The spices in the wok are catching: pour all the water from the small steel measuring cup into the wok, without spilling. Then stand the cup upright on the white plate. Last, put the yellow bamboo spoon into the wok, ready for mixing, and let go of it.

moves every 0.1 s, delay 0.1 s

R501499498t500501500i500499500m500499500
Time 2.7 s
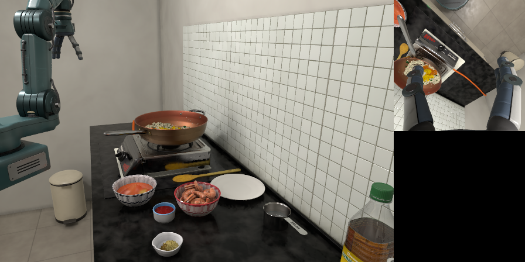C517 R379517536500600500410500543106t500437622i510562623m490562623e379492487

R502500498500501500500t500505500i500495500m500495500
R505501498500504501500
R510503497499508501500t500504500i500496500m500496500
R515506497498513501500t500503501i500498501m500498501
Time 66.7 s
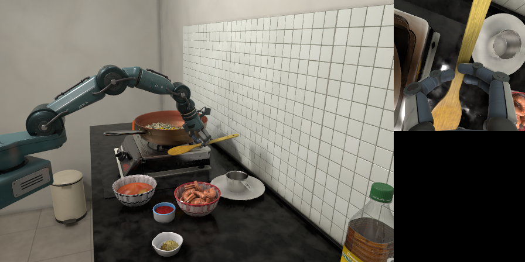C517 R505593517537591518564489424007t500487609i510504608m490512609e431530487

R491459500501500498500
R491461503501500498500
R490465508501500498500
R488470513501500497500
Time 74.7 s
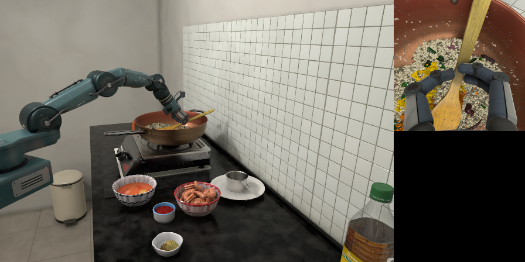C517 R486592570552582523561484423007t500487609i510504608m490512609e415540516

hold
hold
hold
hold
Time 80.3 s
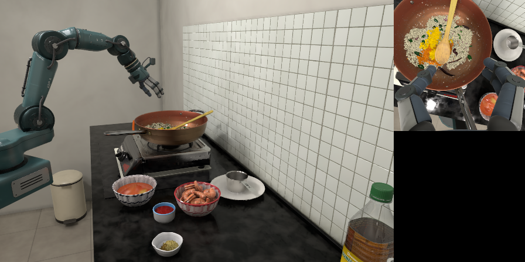C517 R458554544552582524561483423070t500457621i510542622m490542622e385507493

hold
hold
hold
hold
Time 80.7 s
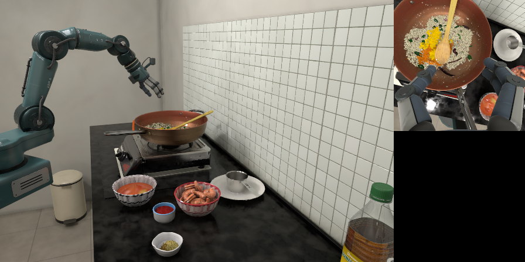C517 R458554544552582524561483423070t500457621i510542622m490542622e385507493

hold
hold
hold
hold
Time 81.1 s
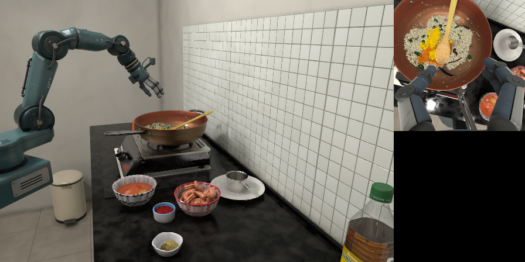C517 R458554544552582524561483423070t500457621i510542622m490542622e385507493

hold
hold
hold
hold
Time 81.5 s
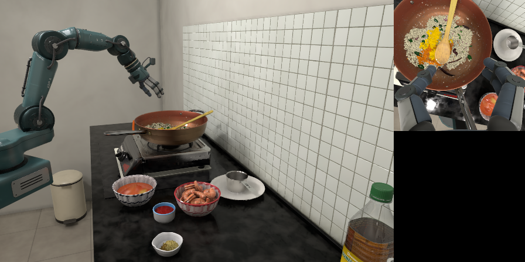C517 R458554544552582524561483423070t500457621i510542622m490542622e385507493

hold
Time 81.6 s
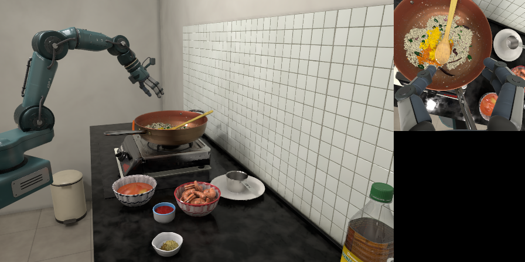C517 R458554544552582524561483423070t500457621i510542622m490542622e385507493

hold
hold
hold
hold
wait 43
done
